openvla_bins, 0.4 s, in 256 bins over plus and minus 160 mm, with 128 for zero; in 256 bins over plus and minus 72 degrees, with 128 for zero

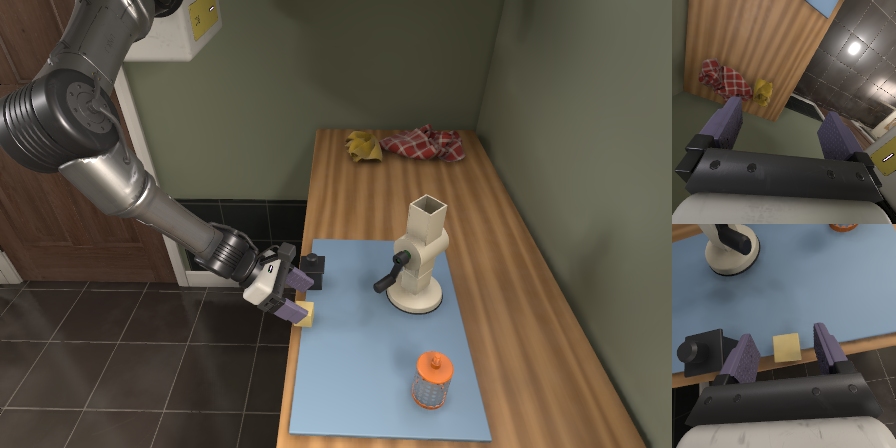R -68 143 807, 78 53 32, -9 61 -79, 68. L 103 -558 913, -3 87 48, -96 11 -25, 94. Camera 679, 0 -79 -61

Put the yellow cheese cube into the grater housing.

134 139 135 128 128 128 157 128 128 128 128 128 128 255
